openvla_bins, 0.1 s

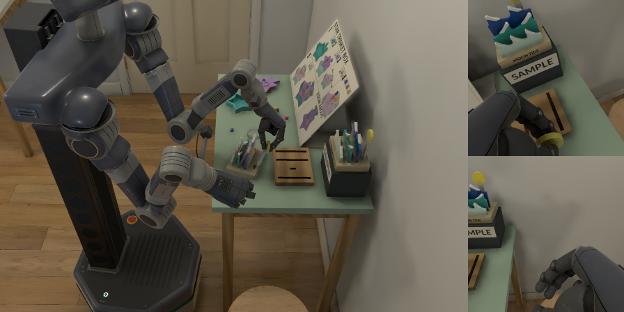R 15 87 1191, 18 23 96, 92 30 -25, 13, tips 15 33 125, 23 61 125, 7 61 125, -10 40 66, -22 39 60. L 103 -31 1378, -18 87 46, -98 -11 -17, 2, tips 15 -38 124, 24 -55 126, 6 -55 125, -10 -42 56, -22 -42 51. Base. Camera 1103, 1 -70 -71

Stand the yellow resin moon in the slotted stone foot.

128 128 128 128 128 128 36 128 128 128 128 128 128 128 128 128 128 128 128 128 128 128 125 130 129 128 136 140 0 128 128 128 128 128 128 128 128 128 128 128 128 128 128 128 128 128 128
